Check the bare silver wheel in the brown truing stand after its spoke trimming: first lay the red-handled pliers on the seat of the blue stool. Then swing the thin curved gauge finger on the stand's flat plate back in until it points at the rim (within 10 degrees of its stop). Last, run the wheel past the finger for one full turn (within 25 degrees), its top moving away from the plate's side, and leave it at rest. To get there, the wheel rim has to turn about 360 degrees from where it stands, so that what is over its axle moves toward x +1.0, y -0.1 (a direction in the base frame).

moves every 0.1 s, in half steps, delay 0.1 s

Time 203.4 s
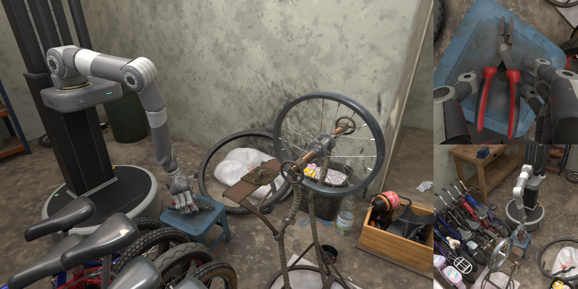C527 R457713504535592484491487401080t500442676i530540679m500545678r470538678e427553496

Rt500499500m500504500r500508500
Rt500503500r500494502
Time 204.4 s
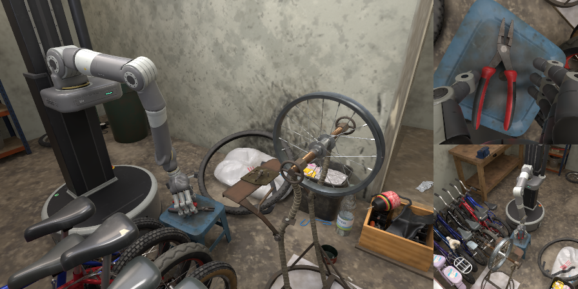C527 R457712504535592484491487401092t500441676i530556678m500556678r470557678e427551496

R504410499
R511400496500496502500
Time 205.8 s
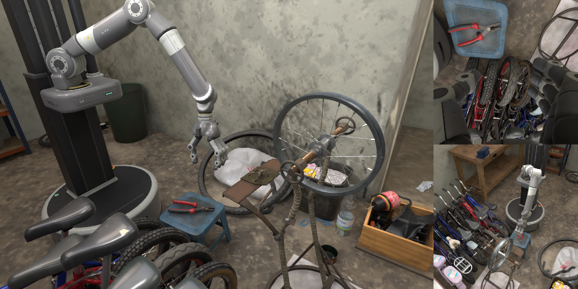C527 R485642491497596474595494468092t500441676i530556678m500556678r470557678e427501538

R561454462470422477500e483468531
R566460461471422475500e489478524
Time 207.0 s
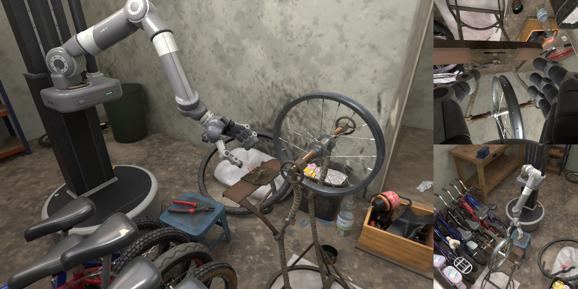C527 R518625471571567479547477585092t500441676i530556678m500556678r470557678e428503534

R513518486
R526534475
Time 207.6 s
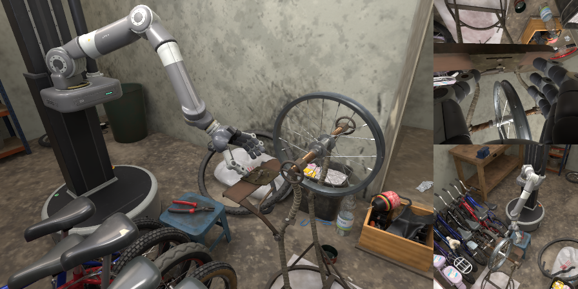C527 R526634464571567479547477585092t500441676i530556678m500556678r470557678e432515526

R538502477
R541500482
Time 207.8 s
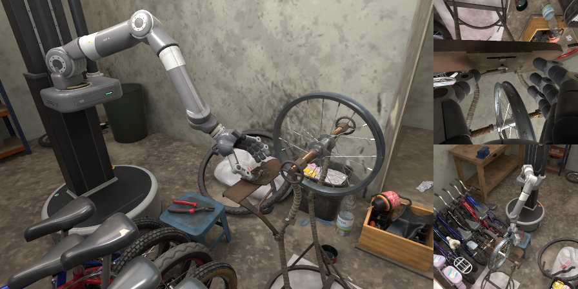C527 R529635462571567479547477585092t500441676i530556678m500556678r470557678e432517524

R544500487
R544500493
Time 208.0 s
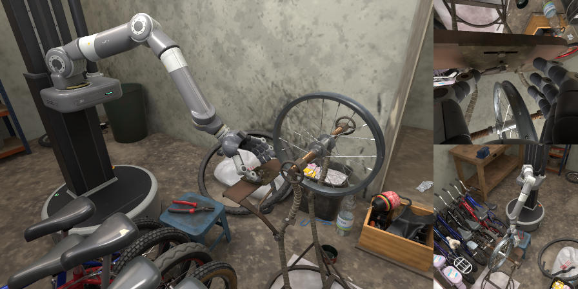C527 R533635460571567479547477585092t500441676i530556678m500556678r470557678e432519521

R543498501e503524488
R540498506
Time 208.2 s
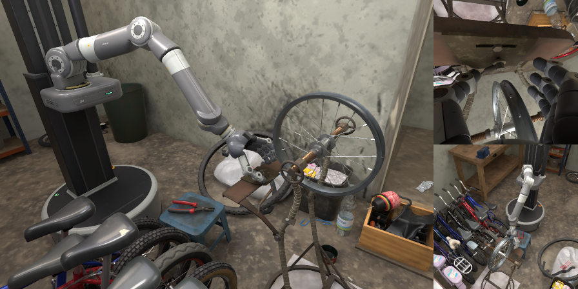C527 R538635459571567479547477585092t500441676i530556678m500556678r470557678e432522518

R534498513
R524500511
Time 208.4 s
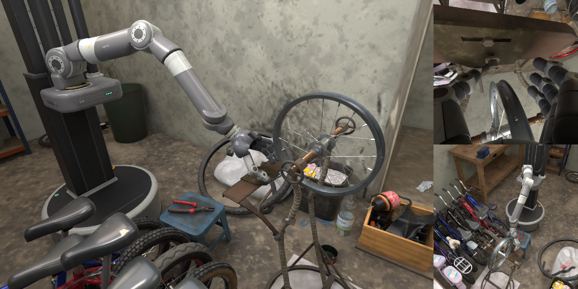C527 R544635460571567479547477585092t500441676i530556678m500556678r470557678e433525517

R513500507
hold
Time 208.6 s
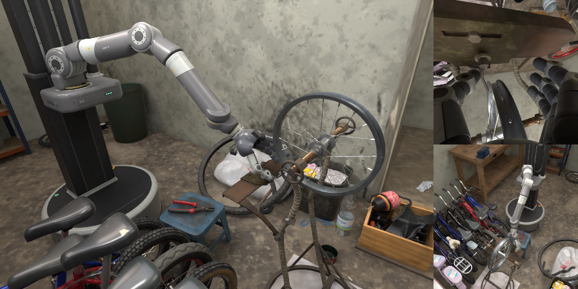C527 R546635461571567478547477585092t500441676i530556678m500556678r470557678e433526516

hold
hold
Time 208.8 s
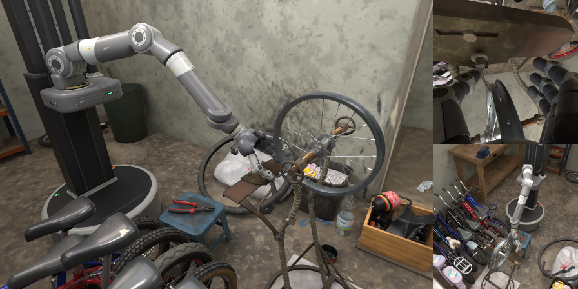C527 R546635461571567478547477585092t500441676i530556678m500556678r470557678e433526516

hold
Rt500501501e496496483
Rt500502501e491492467
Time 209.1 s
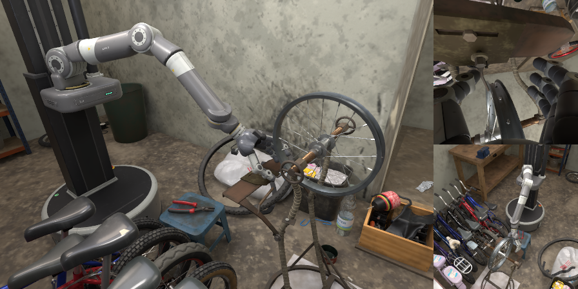C527 R546635461571567478547477585092t500440676i530556678m500556678r470557678e433526516

Re491494467
Re490494471
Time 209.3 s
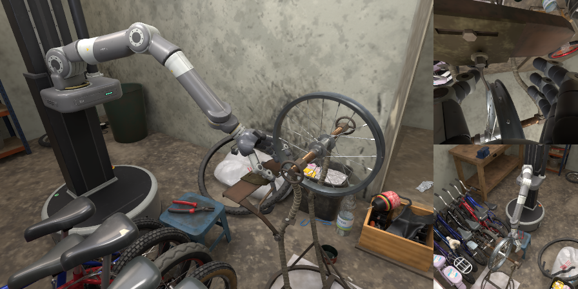C527 R546635461571567478547477585092t500441676i530556678m500556678r470557678e432525513

Rt500502500e490496469
hold
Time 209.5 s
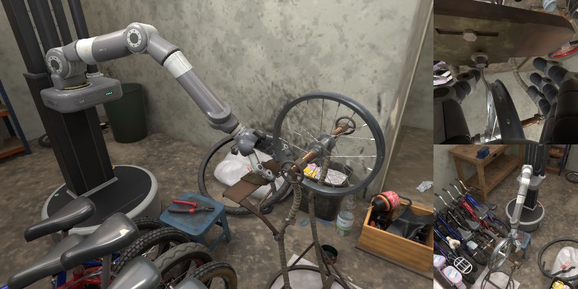C527 R546635461571567478547477585092t500441676i530556678m500556678r470557678e431524510

Re491498476
hold
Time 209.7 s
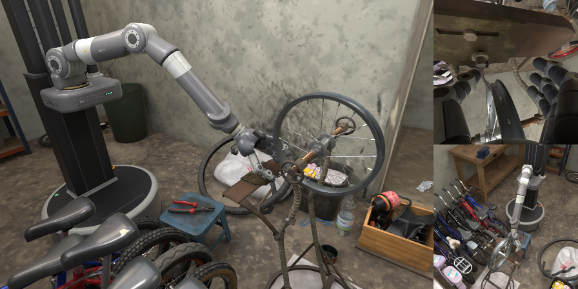C527 R546635461571567478547477585092t500441676i530556678m500556678r470557678e430524508

Re492500478
R499500504498500498500t500500499i500494500m500494500r500494500
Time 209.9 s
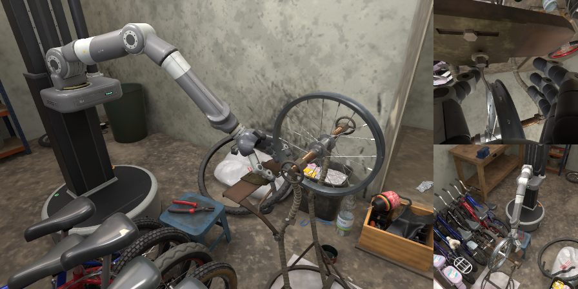C527 R546635461571567478547477585092t500441676i530556678m500556678r470557678e429524505

R492492507493502494500i500488500m500488500r500488500e514490548
R487482512488506491500i500488500m500488500r500487500e523484591
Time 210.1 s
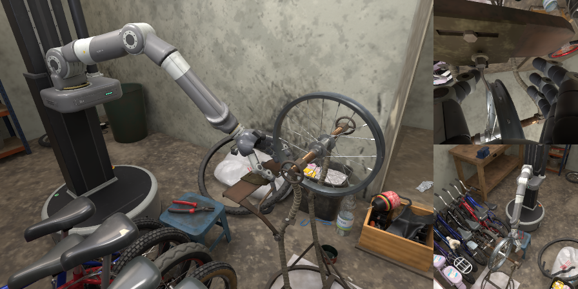C527 R546635461572566477547478585089t500441676i530554678m500554678r470554678e429523506

R488472510482510488500i500488500m500488500r500488500e526492616
R491468504481512486500i500488500m500488500r500488500e525510622
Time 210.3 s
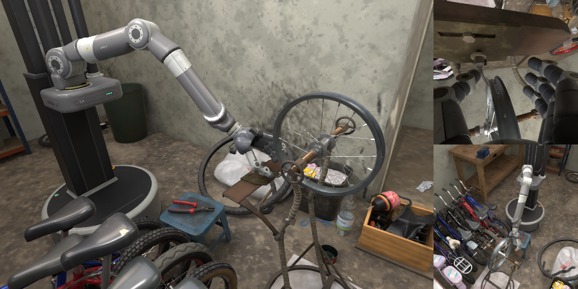C527 R544632463574560471549481585080t500441675i530544678m500544678r470544678e433521521

R496474501479512485500t500502500i500500501m500499500r500500501e519528619
R498478498477512485500t500512500i500498499m500498499r500497499
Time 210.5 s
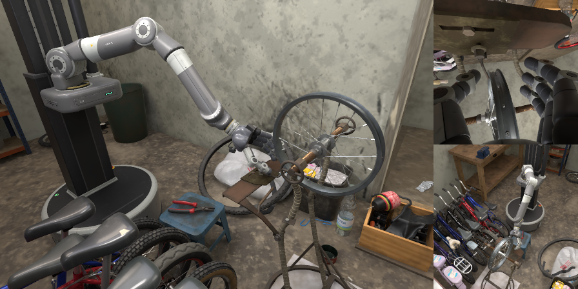C527 R543629463576556466551483585074t500441675i530539678m500539678r470539678e434522527

R503480497477512483500t500505501i500496500m500496500r500496500
R505480497479512483500t500511500i500495500m500495500r500495500
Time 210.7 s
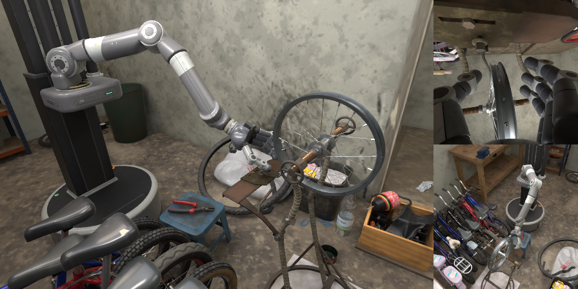C527 R543627463577549458553487584070t500446675i530540678m500540678r470540678e435526537

R507480495479512485500t500512500i500496500m500496500r500496500
R507480495479512485500t500512500i500497500m500497500r500497500
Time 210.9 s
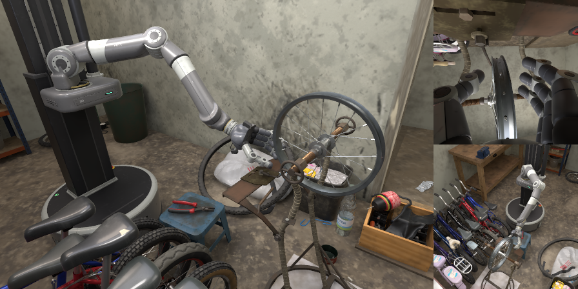C527 R544624462577539450557491582060t500452676i530536678m500536678r470536678e436535550

R507480497477512485500t500512500
R507480495477512483500t500508499i500494499m500495499r500495499
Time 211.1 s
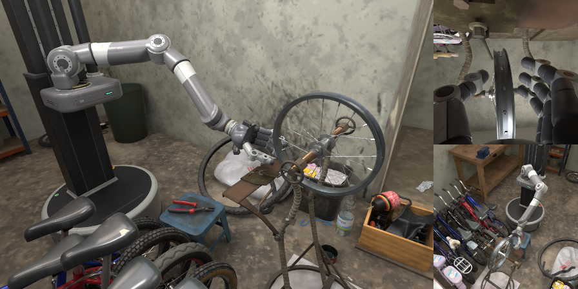C527 R545622461577531444560495580052t500459676i530534678m500534678r470535678e435544558

R507480497479512483500t500518496i500489498m500489498r500489498
R507480497479512485500t500503500i500499500m500499500r500499500
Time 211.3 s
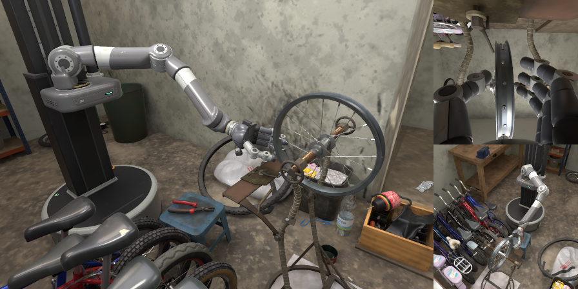C527 R545621460576525440562496578046t500463675i530532677m500532677r470532677e434549561

R508482502481510486500t500510498i500497500m500497500r500497500e478584526
R506490501486506489500t500495502i500506501m500506501r500506501e486554509
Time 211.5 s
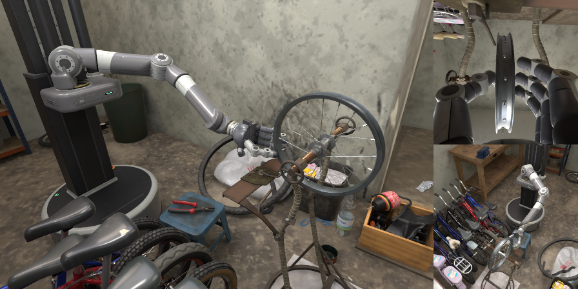C527 R546618460575516436565499576037t500468674i530529677m500529677r470529677e432560565

R502494500t500495502r500504501
R502498502497502497500t500493502
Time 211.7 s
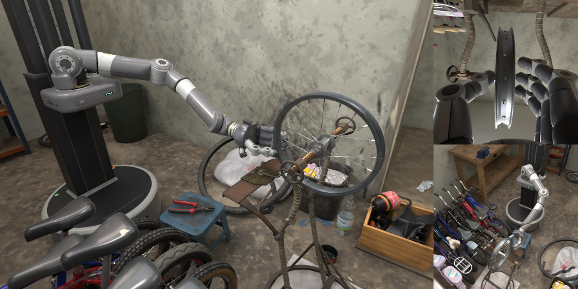C527 R546617460574511434567500575039t500468675i530530677m500530677r470531677e431565566

Rt500496501
Rt500499500
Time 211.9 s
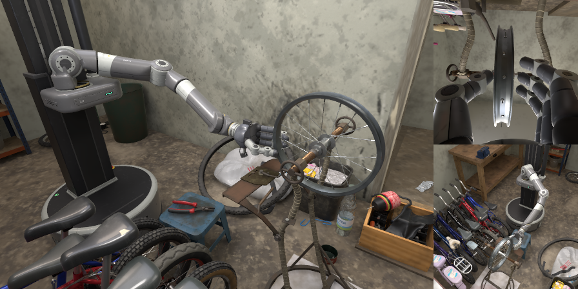C527 R547617460574510433567499574046t500464676i530533678m500533678r470533678e430567566

Rt500506499i500496500m500496500r500495500
Rt500509499i500494500m500493500r500494500
